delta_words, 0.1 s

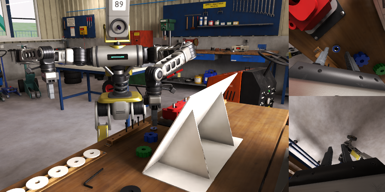R -464 281 1134, 0 100 -1, -53 1 85, 28. L 36 367 988, 0 100 0, 4 0 -100, 52. Base. Camera 412, 0 25 97, 100 2 0

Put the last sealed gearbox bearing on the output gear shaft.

L left 2 down 10 away 1 tipaway 0 B500500500
